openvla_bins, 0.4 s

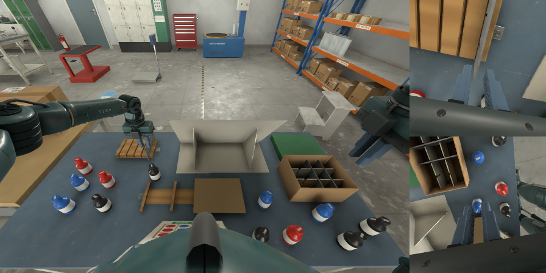R 350 45 340, 0 73 68, 0 68 -73, 13. L -269 37 687, 1 74 68, 100 0 -1, 20. Base. Head 0 43. Camera 586, 0 -73 -68

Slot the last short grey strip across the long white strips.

128 128 128 128 128 128 29 128 136 135 128 128 128 45 128 128 128 128 128
